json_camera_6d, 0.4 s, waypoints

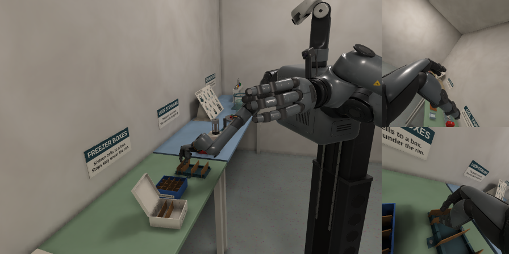R -41 194 1459, -22 88 43, -48 -48 74, 1, tips 17 34 123, 25 59 125, 6 44 75, -13 40 67. L 116 -55 498, -97 20 14, 12 -10 99, 96, tips 17 13 122, 29 -106 123, 6 -107 125, -18 -107 121. Camera 757, -7 -94 -33
{"right": {"position": [-0.041, 0.194, 1.459], "rotation": [-0.849, 0.044, -0.526, -0.481, -0.475, 0.737], "gripper": 0.001, "thumb": [0.017, 0.034, 0.123], "index": [0.025, 0.059, 0.125], "middle": [0.006, 0.044, 0.075], "ring": [-0.013, 0.040, 0.067]}, "left": {"position": [0.116, -0.055, 0.498], "rotation": [-0.211, -0.975, -0.073, 0.122, -0.100, 0.987], "gripper": 0.096, "thumb": [0.017, 0.013, 0.122], "index": [0.029, -0.106, 0.123], "middle": [0.006, -0.107, 0.125], "ring": [-0.018, -0.107, 0.121]}}

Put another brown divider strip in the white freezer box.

{"right": {"position": [-0.026, 0.178, 1.524], "rotation": [-0.871, 0.147, -0.468, -0.489, -0.346, 0.801], "gripper": 0.001, "thumb": [0.017, 0.033, 0.123], "index": [0.025, 0.059, 0.125], "middle": [0.006, 0.044, 0.075], "ring": [-0.013, 0.040, 0.067]}, "left": {"position": [0.116, -0.054, 0.498], "rotation": [-0.212, -0.975, -0.073, 0.121, -0.100, 0.988], "gripper": 0.096, "thumb": [0.017, 0.013, 0.122], "index": [0.029, -0.106, 0.123], "middle": [0.006, -0.107, 0.125], "ring": [-0.018, -0.107, 0.121]}}
